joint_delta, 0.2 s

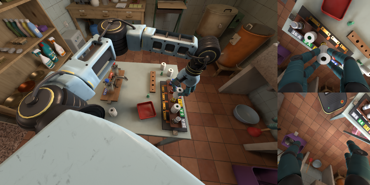R joints 111 76 -88 117 105 -108 -25, 388 -322 254, 0 0 -100, 38 93 0, 112, tips 19 -66 131, 19 66 131, -19 66 131, -19 -66 131. L joints 97 20 -93 94 -84 89 143, 453 21 147, 0 1 -100, 34 94 1, 16, tips 19 15 131, 19 -16 130, -19 -16 131, -19 15 130. Torso joints 705. Base. Head 35 57. Camera 111 39 542, 44 31 -84, 57 -82 0

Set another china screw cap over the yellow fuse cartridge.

L497501498501497497500485t500490496i502515494m502516494r502485494 B500500500
